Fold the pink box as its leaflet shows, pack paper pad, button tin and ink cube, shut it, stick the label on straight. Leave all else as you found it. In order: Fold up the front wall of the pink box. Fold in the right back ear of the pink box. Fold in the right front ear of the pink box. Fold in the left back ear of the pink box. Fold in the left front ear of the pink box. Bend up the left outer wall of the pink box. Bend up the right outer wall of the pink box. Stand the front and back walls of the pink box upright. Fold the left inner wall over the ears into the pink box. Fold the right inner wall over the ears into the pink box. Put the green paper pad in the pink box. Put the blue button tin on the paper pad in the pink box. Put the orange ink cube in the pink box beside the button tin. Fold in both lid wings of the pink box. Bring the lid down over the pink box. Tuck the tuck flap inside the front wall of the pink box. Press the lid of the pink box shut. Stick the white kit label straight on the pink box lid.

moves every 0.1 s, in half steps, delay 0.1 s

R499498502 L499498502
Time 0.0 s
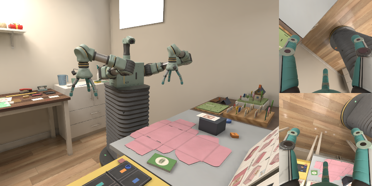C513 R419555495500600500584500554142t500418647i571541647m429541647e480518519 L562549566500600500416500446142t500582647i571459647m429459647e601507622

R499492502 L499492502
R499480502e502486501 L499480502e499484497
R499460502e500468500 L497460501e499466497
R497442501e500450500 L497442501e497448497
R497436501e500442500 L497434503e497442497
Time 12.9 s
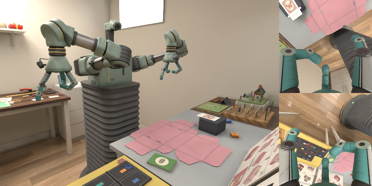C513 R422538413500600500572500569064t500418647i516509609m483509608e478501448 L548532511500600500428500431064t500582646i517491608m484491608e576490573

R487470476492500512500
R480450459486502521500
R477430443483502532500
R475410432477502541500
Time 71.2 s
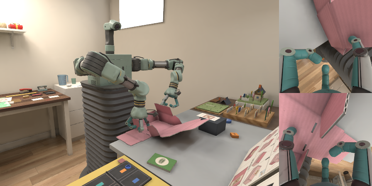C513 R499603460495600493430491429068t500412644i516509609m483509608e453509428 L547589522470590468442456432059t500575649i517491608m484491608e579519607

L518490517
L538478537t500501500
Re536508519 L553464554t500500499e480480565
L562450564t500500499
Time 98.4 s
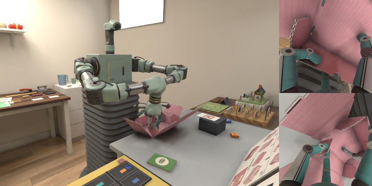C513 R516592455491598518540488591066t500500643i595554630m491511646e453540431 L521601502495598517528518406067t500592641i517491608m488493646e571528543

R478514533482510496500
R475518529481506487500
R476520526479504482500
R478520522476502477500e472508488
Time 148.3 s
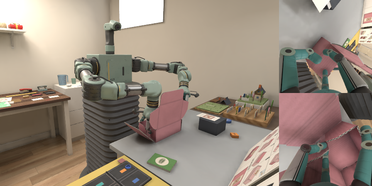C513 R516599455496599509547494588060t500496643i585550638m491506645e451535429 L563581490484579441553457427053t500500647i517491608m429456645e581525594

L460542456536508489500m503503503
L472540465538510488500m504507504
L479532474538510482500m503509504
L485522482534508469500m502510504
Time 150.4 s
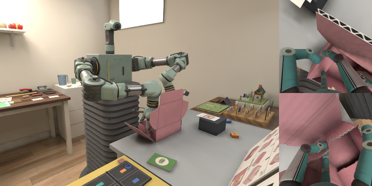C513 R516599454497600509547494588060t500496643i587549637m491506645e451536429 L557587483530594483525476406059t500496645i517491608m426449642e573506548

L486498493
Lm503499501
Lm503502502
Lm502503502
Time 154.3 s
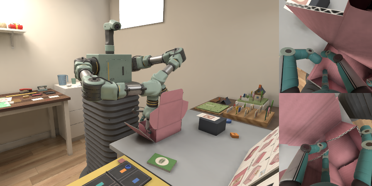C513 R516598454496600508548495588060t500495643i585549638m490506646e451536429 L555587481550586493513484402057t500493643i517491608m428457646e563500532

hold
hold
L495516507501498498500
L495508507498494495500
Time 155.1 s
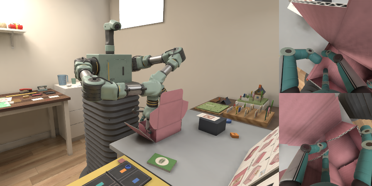C513 R516598454496600508548495588060t500495643i585549638m490506646e451536429 L555586482554584494516483403053t500495645i517491608m430460648e562499531

hold
hold
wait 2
L501498504
L502498505
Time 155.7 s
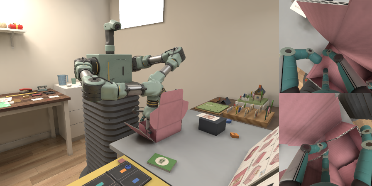C513 R516598454496600508548495588060t500495643i585549638m490506646e451536429 L555586482555583494517481403051t500498646i517491608m430460648e561499530

hold
hold
L501500503
hold
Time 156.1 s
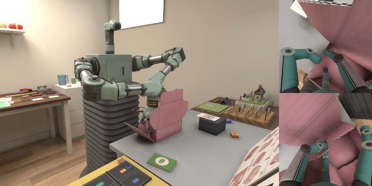C513 R516598454496600508548495588060t500495643i584549638m490506646e451536429 L555586482555583494517481403051t500498646i517491608m430461648e561499530

hold
Ri506504495
Ri510506491
Rt500505498i512507489
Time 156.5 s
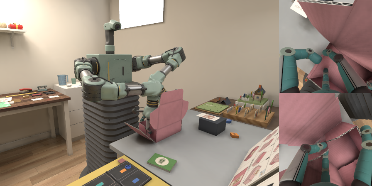C513 R516598454497600508548495588062t500495643i587551636m491506645e451536429 L555586482555583494517481403051t500498646i517491608m430461648e561499530

Rt500504498i507504493
Ri499499501
Ri494497505
hold
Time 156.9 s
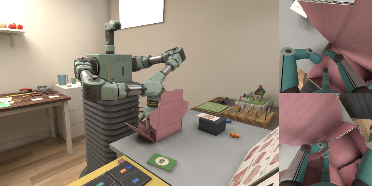C513 R516598454497600508548495588068t500496643i595556629m491506645e451536429 L555586482555583494517481403051t500498646i517491608m430461648e561499530

hold
hold
L499504502502506501500
L501512503503512503500
L502518501502516505500
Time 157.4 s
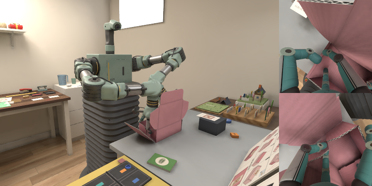C513 R516598454497600508548495588064t500496643i590553633m491506645e451536429 L555586482555583494517482403051t500498646i517491608m430461648e561499530

L502520501502516505500e511514510
L503520503502512505500t500502501e508512507
hold
Lt500503502m500499500
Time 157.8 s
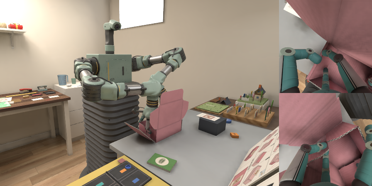C513 R516598454497600508548495588064t500496643i590553633m491506645e451536429 L555587481553585490510482402051t500497645i517491608m431461649e563500532

Lt500504503
Lt500502502m501499500
hold
hold
L505514510502510494500
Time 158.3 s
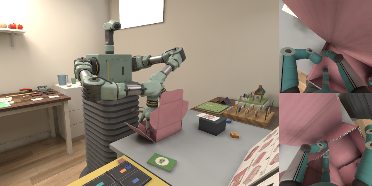C513 R516598454497600508548495588064t500496643i590553633m491506645e451536429 L555587481552585490508483402052t500496645i517491608m431461648e563499532

L504512512503520486500
L506512515501530484500
L504508512501534484500
L503504510502538488500
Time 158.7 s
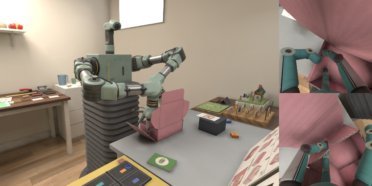C513 R516598454497600508548495588064t500496643i590553633m492507645e451536429 L555589482556582485497483401050t500498646i517491608m431461649e562499531

L501500509506540489500t500499500
L502498507509540493500
L502498507511538493500t500501500
L501498504508528494500t500501500
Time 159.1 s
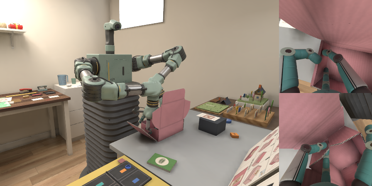C513 R516598454497600508548495588064t500496643i590553633m492508645e451536429 L556589482556579475476487404050t500498647i517491608m431463649e562497532

L501498504
hold
hold
hold
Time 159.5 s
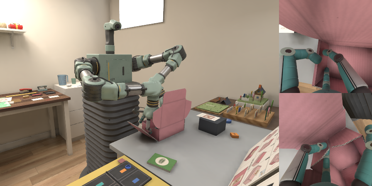C513 R516598454497600508547495588064t500496643i590553633m493508645e451536429 L556589482555579472467489406049t500499647i517491608m431465649e563496534

hold
L502490507487498494500
L503480510476494490500
L507476511470484489500
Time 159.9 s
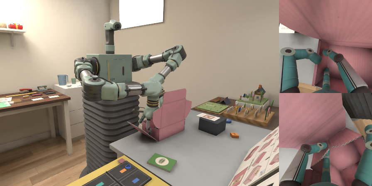C513 R516598454497600508547495588064t500496643i590553633m493508645e451536429 L556588483556577469468486406049t500499647i517491608m431465649e563496534

R496502499 L511478510471476492500e488494487
L514486509478466497500
L516492508485460499500
L520494509492454504500
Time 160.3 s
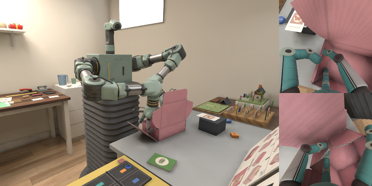C513 R516598454497600508548495588064t500496643i590553633m493508645e451536429 L558586484563571467480474406050t500499647i517491608m430462648e562495533

L520496509494456504500
L514496507497468503500
L509498505497480501500
hold
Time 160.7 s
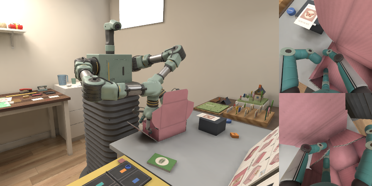C513 R516598454497600508548495588064t500496643i590553633m493508645e451536429 L561585485567571479501471404051t500499647i517491608m430461648e561496531

L499498502500498500500
L499498502
hold
L501500503499502502500
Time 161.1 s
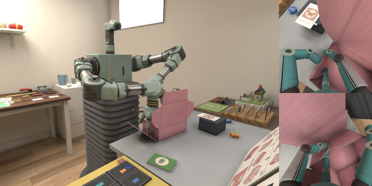C513 R516598454497600508548495588064t500496643i590553633m493508645e451536429 L561585485567572480503471404051t500499647i517491608m430461648e561497531

L504506501502508513500
L508514501504516525500
L510518501507524530500
L508518501509532529500
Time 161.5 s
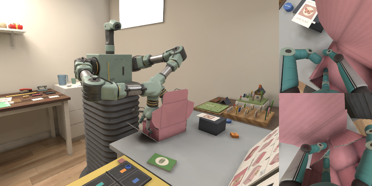C513 R516598454497600508548495588064t500496643i590553633m493508645e451536429 L562587485560577479501472404050t500499647i517491608m431462649e564497535

L502514501511540518500
L497516501510544508500
L497516503508536501500t500503502
Lt500502502
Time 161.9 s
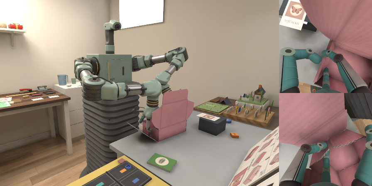C513 R516598454497600508548495588064t500496643i590553633m492508645e451536429 L562587484548583471484475404052t500496645i517491608m430463648e570498545

L496516505
hold
hold
L494514504508514494500
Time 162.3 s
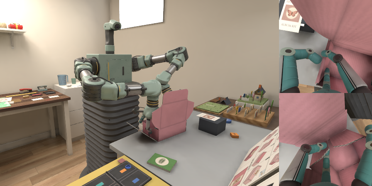C513 R516598454497600508548495588064t500496643i590553633m492508645e451536429 L562587484547583469479476405053t500495644i517491608m428465648e571498546

L493512502510524489500
L491510501515534482500
L491508501515536480500
L492506504516540478500m507490501
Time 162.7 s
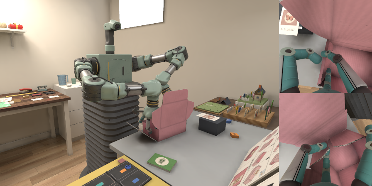C513 R516598454497600508548495588064t500496643i590553633m492508645e451536429 L561587483548582467468482407055t500493644i517491608m425471647e570497545

L498506506515538480500m507487501
L502506507512530483500t501507504m506484500
Lt501509505m504482499
Ri499499501 Lt501509505m502481498
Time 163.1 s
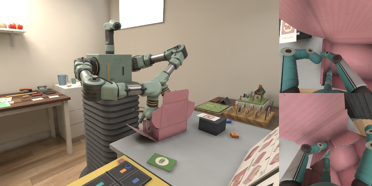C513 R516598454497600508547495588063t500496643i590553633m493509645e451536429 L560587483549579464452490413054t500492643i517491608m425475648e568494543

Rm507490495
L502506507
hold
hold
Rm506490495 L504502508497492497500
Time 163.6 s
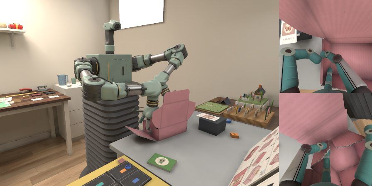C513 R516598454497600508547495588063t500496643i589552634m494509645e451536429 L560587483549579464451491414051t500496645i517491608m427473648e568494542

L504494506487476495500e491504482
L504488506479464495500
L504486508476458496500
L507486509477454498500
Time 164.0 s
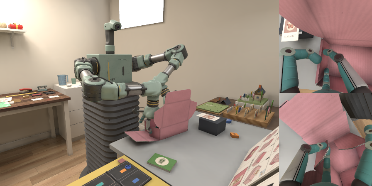C513 R516598454497600508547495588063t500496643i589552634m495509644e451536429 L561587483553577465459487410050t500500648i517491608m429462648e567495541

L512490508478452503500m499497499
L516494510481452506500m501501501
L518498510483454507500m502503502
L514498509487466506500m503504502
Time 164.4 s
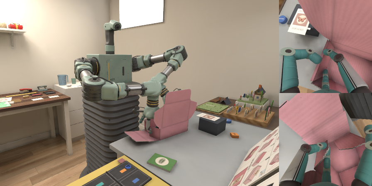C513 R516598454497600508547495588063t500496643i589552634m495509644e451536429 L564585485561574471486474404053t500500648i517491608m427458646e567497539

Lm503503502
Lm503503502
Lm503503502
Lm503504502
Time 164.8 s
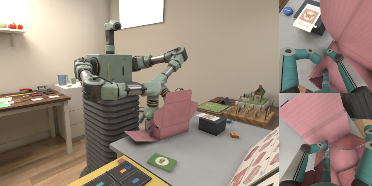C513 R516598454497600508548495588063t500496643i589552634m495509644e451536429 L565585486562574476498470405051t500500648i517491608m428461648e567498539

hold
hold
hold
hold
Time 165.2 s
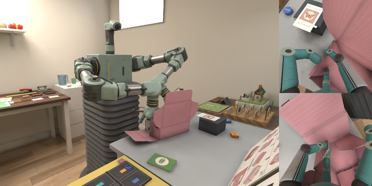C513 R516598454497600508548495588063t500496643i589552634m495509644e451536429 L565585486563574476498470405049t500500648i517491608m430465649e567498539

L498496499
hold
hold
hold
hold
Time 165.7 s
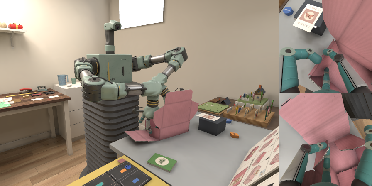C513 R516598454497600508548495588063t500496643i589552634m495509644e451536429 L565585486563574476498470405049t500500648i517491608m430465649e567498539

L499498508499486496500
L500496513498472495500
L500496517498462495500
L504498514499464497500
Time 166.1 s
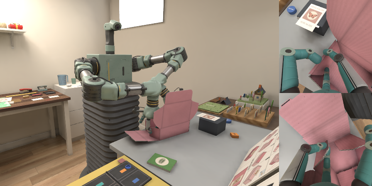C513 R516598454497600508548495588063t500496643i589552634m495509644e451536429 L565585487566573482508469405049t500500648i517491608m430465649e566498537

L508504507502482505500
L511510500506502515500
L508514496508522520500
L505516498507532522500
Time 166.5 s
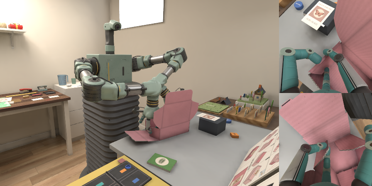C513 R516598454497600508548495588063t500496643i589552634m495509644e451536429 L566586488564576487515471405049t500500648i517491608m430465649e566499536

L502514501506528515500
hold
hold
hold
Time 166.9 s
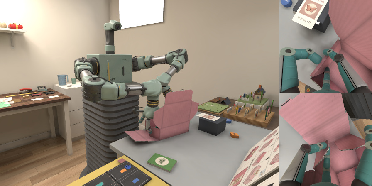C513 R516598454497600508548495588063t500496643i589552634m495509644e451536429 L567588487556581482505475403048t500500647i517491608m431467650e570501543

Lm501498500
L497500501
Ri506502495
Ri509504492
Ri508504493
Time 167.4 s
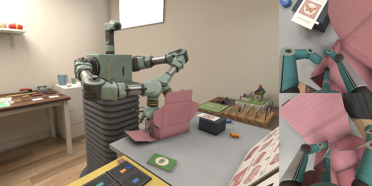C513 R516598454497600508548495588065t500496643i592553632m495509644e451536429 L567588487556581481504475403048t500500647i517491608m431467650e570501544

hold
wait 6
L489500502500496500500
L480500504500492500500
L468500508500488500500
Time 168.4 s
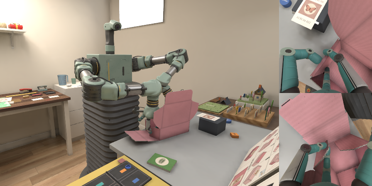C513 R516598454497600508548495588069t500496643i598557626m495509644e451536429 L566588487556581482505474403048t500501648i517491608m431467650e570501543

L459500509500484500500
L452500511500482500500
L449500512500480500500
L449500512500480500500
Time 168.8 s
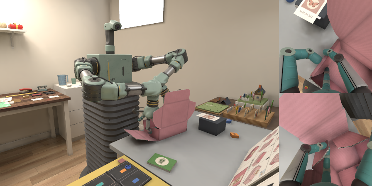C513 R516598454497600508548495588069t500495643i598557626m494509644e451536429 L562588489557581485512474404048t500500647i517491608m431466650e568501540

L451500513500480500500
L456500510502482501500
L461500508502484501500
L473500505
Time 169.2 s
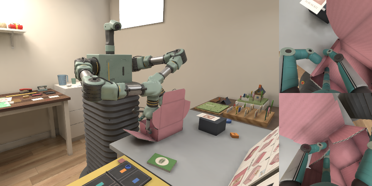C513 R516598454497600508548495588069t500495643i598557626m494508644e451536429 L555588491558581491522474406048t500500647i517491608m431466650e565502534

hold
hold
hold
hold
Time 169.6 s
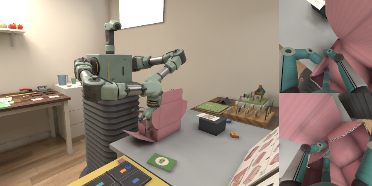C513 R516598454497600508548495588069t500495643i598557626m494507644e451536429 L552588491558581495527475407048t500500647i517491608m431466650e563502532

R498506499
R498512499 L496500501501498498500
R498516499 L498494499499486491500
R498520499 L503488497499476485500
R498518499 L511486491499474485500
L520488484500480489500
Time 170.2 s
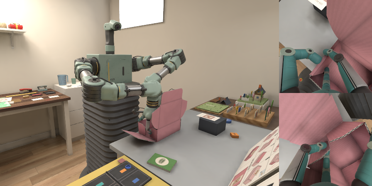C513 R516599454497600508548495588069t500495643i598557626m494508644e451536429 L552587491561579498531474409048t500500648i517491608m431465650e561502529

Ri499499501 L526494479499490496500
Ri497498502 L526498479499500502500
Ri496498503 L520508484500514511500
Ri498499502 L514514490500526517500
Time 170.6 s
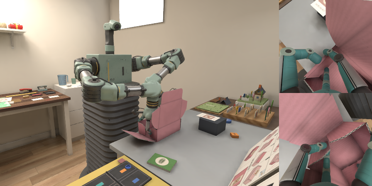C513 R516599454497600508548495588068t500496643i597556627m494508644e451537429 L555586489564577503537472411049t500500648i517491608m430465649e560502527

Ri502501498 L508514496501524515500
Ri504502496
hold
Lm501499500
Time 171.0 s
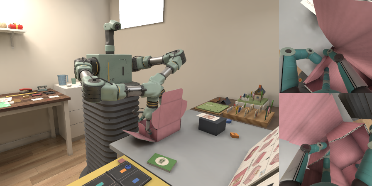C513 R516599454497600508548495588067t500496643i596555628m494508644e451537429 L557588487558582496529475408048t500500647i517491608m430466650e564503533

L499502502500502500500
Lt500502501
hold
L497502501502504501500m500498500
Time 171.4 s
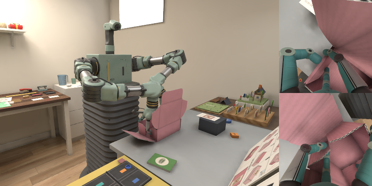C513 R516600454497600508548495588067t500496643i596555628m494508644e451537429 L557588487557582495528475407048t500500647i517491608m430466649e564503533

L497504501504516499500
L497506503509530499500
L494508504511542498500
L492510504511548498500
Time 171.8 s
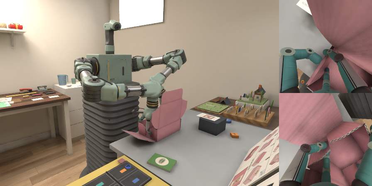C513 R516600454497600508548495588067t500496643i596555628m494508644e451537429 L557588487557582492520477405049t500500647i517491608m429465649e565502534

L492510504514550496500
L490510503515552493500
L489510502518552491500m503496500
L489510502518550491500m504493500
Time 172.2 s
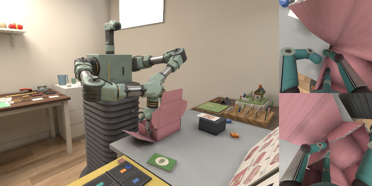C513 R516600454497600508548494588067t500496643i596555628m494508644e451537429 L557588487557580482495482402051t500499646i517491608m426470649e565500536

L490510503515538494500t500504502m505490500
L490510505
hold
hold
